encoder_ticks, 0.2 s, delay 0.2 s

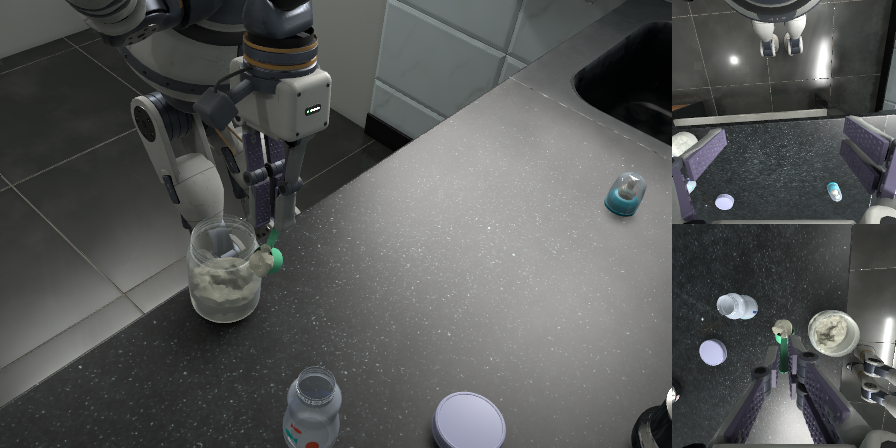R joints 160 36 47 60 -62 -95 -76, 508 -363 199, 15 -13 -98, -99 2 -15, 9. L joints 163 10 94 78 -40 -109 75, 279 3 291, 0 0 -100, 7 100 0, 120. Torso joints 390. Camera 848 -703 655, -44 56 -70, 73 68 9
3863,2452,2585,2734,1345,971,1183,9,3901,2161,3115,2937,1596,805,2903,120,390

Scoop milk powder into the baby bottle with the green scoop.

3752,2375,2591,2611,1242,1162,1201,0,3899,2162,3115,2938,1596,806,2903,120,390
